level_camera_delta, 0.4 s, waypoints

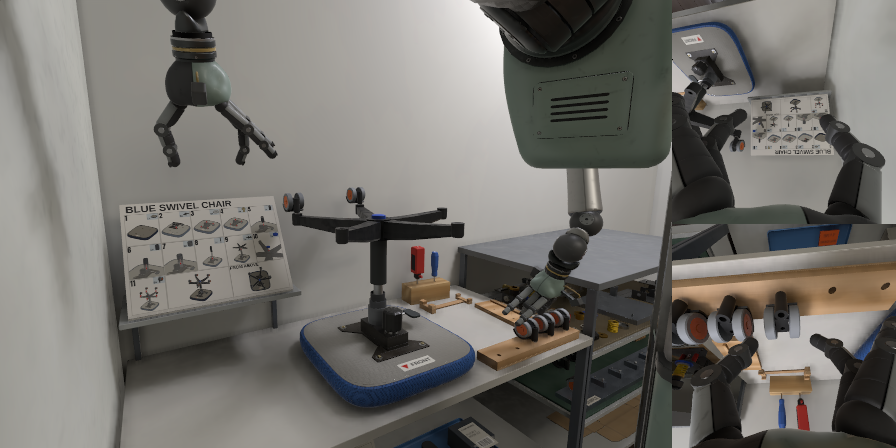R 580 453 1017, -17 93 33, -89 0 -46, 60, tips 0 -40 145, 23 103 129, 0 38 146, -23 102 129. L -211 -13 604, -8 93 36, -97 2 -25, 86, tips 0 52 145, 23 -103 129, 0 -51 147, -23 -103 129. Base. Camera 568, 0 17 99, 100 2 0

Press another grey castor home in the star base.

R499503501t500500500i500500500m500501500r500499501 L500500500500500500499t500500500i500500500m500500500r500500500 B500500500
